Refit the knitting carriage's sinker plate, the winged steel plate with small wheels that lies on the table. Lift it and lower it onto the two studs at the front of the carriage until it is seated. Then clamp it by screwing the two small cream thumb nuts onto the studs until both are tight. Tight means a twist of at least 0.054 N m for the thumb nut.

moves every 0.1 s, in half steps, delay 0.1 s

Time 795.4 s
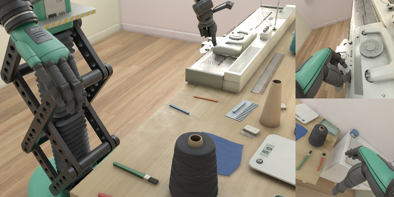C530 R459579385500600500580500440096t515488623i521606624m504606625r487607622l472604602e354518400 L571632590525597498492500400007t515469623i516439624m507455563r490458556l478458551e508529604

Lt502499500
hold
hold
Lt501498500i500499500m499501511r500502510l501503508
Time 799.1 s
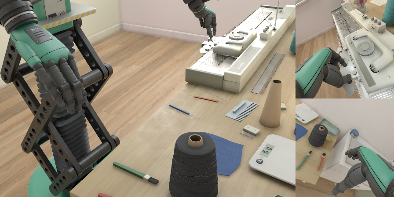C530 R459579385500600500580500440096t515488623i521606624m504606625r487607622l472604602e354518400 L568620592523596487452500412017t515475625i515431625m507457572r490460564l479461558e504510608

L494424504m499500502
L496442502
L500464500
L500482500
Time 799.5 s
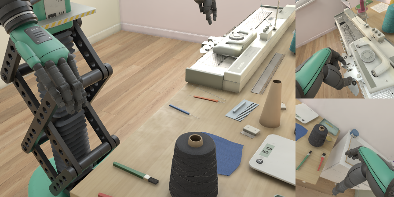C530 R459579385500600500580500440096t515488623i521606624m504606625r487607622l472604602e354518400 L567606593523596487452500412025t515481624i516425626m506457574r490460566l479461559e500496608

hold
hold
hold
hold
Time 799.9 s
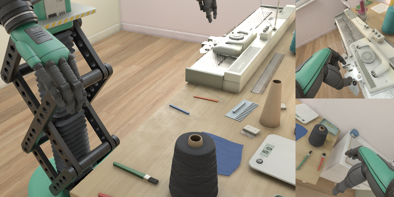C530 R459579385500600500580500440096t515488623i521606624m504606625r487607622l472604602e354518400 L567605593523597487452500412025t515481624i516425626m506457574r490460566l479461559e499495608

hold
hold
hold
hold
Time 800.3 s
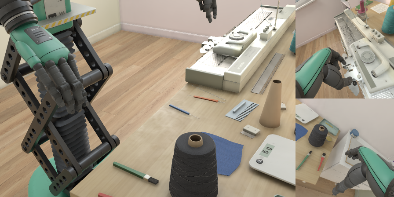C530 R459579385500600500580500440096t515488623i521606624m504606625r487607622l472604602e354518400 L567605593523597487452500412025t515481624i516425626m506457574r490460566l479461559e499495608

hold
hold
hold
hold
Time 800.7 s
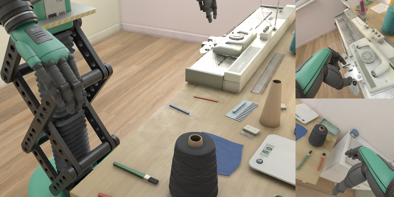C530 R459579385500600500580500440096t515488623i521606624m504606625r487607622l472604602e354518400 L567605593523597487452500412025t515481624i516425626m506457574r490460566l479461559e499495608

done
